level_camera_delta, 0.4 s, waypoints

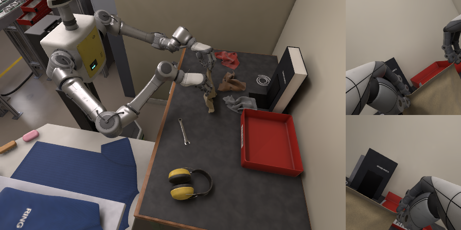R 158 694 704, 53 85 1, 83 -51 -24, 0, tips 18 48 132, 24 60 135, 7 56 133, -11 55 131. L 193 693 883, 38 85 -37, -76 51 39, 0, tips 18 -46 133, 26 -58 136, 7 -57 135, -11 -52 132. Base. Camera 1820, -1 78 62, 100 1 0

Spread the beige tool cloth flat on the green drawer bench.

R472526501500500497500t500507497i499493498m500500500 L471527501498496498500t501489496i498509496m499502498r500500500 B500500500
